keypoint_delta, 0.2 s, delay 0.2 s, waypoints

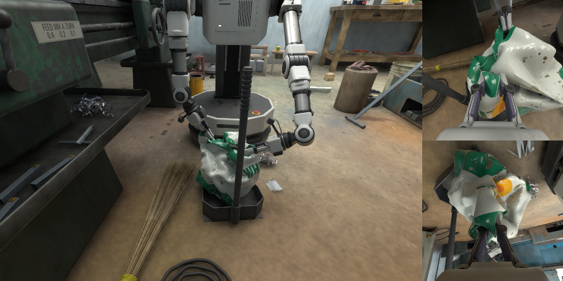R -6 457 803, 52 85 -9, 39 -14 91, 1. L 156 471 704, -89 42 17, 29 24 93, 22. Camera 733, 0 52 86, 100 0 0

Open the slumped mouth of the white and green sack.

R501500500501500503497501495 L500500500497498492501501507
